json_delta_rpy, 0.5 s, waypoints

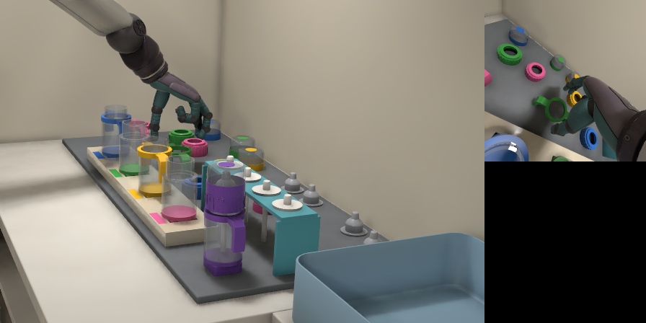R 655 147 890, 0 0 -100, 100 0 0, 82, tips 15 -2 125, 24 96 126, 6 96 125, -10 40 66, -22 39 59. Base. Camera 102 -1340 1315, 41 87 -29, 91 -41 4

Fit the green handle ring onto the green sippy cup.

{"arm": {"position": {"x": -0.5, "y": -0.9, "z": -8.2}, "rotation": {"roll": 0.0, "pitch": -0.1, "yaw": -0.9}, "thumb": {"thumb_x": 0.1, "thumb_y": 0.1, "thumb_z": 0.0}, "index": {"index_x": -0.1, "index_y": 0.7, "index_z": -0.1}, "middle": {"middle_x": -0.1, "middle_y": 0.4, "middle_z": -0.2}, "ring": {"ring_x": 0.0, "ring_y": 0.0, "ring_z": 0.1}, "little": {"little_x": 0.2, "little_y": 0.0, "little_z": -0.7}}, "base": {"forward": -0.1, "left": 0.1, "turn_left": 0.0}}
